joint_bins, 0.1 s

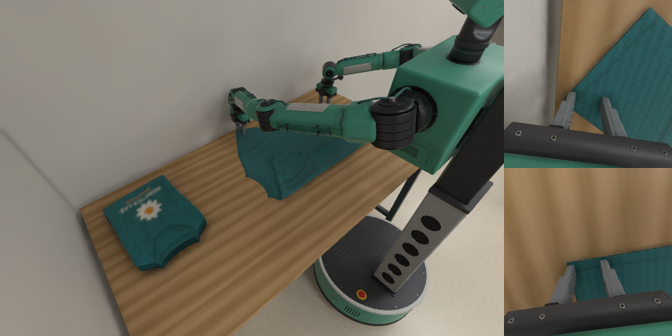R joints 65 37 -83 77 72 -78 -50, 660 -259 14, -1 -1 -100, -100 0 1, 38. L joints 72 16 -87 34 81 -74 -72, 788 249 15, 0 1 -100, -100 1 0, 38. Torso joints 691. Base. Camera -154 871 884, 57 -41 -72, -62 -78 -5

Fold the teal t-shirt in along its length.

128 128 128 128 128 128 128 89 128 128 128 128 128 128 128 87 128 128 128 128
